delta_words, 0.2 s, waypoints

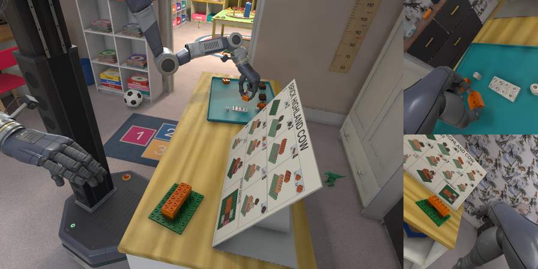R -240 384 335, 42 90 -14, 89 -43 -14, 96, tips 15 -12 123, 21 106 124, 4 106 125, -13 107 122, -28 104 102. L 231 480 939, 1 100 0, -78 1 62, 14, tips 15 -27 124, 16 -69 125, 6 -43 73, -10 -40 65, -21 -39 59. Base. Camera 1311, 3 61 80, 100 -6 0

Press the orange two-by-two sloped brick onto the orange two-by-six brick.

R right 0i500500500r500500500 L left 12 up 29 near 26 tipaway 0 close 14t501482494i502518495m500500497r500500497l501500497 B500500500
